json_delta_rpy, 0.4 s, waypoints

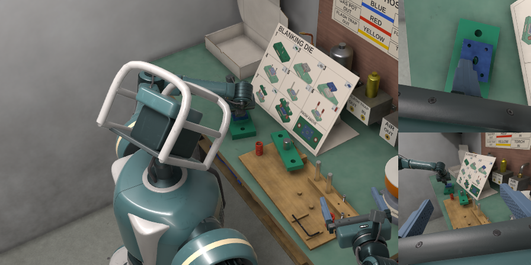R 414 -166 336, 32 95 -7, 94 -31 11, 110. L 443 526 79, 9 56 -83, 97 -22 -5, 0. Base. Camera -130 -765 1275, 23 70 -67, 92 -39 -9

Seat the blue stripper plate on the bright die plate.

{"right": {"position": {"x": 0.0, "y": 0.0, "z": -0.4}, "rotation": {"roll": 0.0, "pitch": 0.0, "yaw": 0.2}}, "left": {"position": {"x": -1.2, "y": 1.5, "z": -12.0}, "rotation": {"roll": 0.1, "pitch": -0.2, "yaw": 0.2}}, "base": {"forward": -0.1, "left": 0.2, "turn_left": 0.0}}
